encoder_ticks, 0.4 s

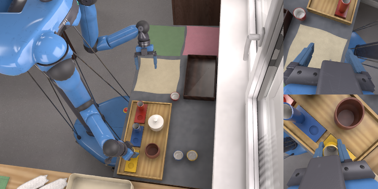R joints 49 -12 118 23 -109 -93, 314 -356 59, 23 30 -93, 78 -62 0, 38. L joints 11 -19 131 38 -110 -80, 319 131 125, 7 -57 -82, -99 -12 0, 94. Torso joints 641. Base. Camera 649 -856 1479, -20 50 -84, 98 16 -14
2600,1910,3395,2310,808,989,38,2171,1837,3541,2478,791,1141,94,641,0,0,2048

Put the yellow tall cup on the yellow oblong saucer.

2598,1906,3380,2308,826,983,35,2171,1836,3541,2478,791,1141,94,641,0,0,2048
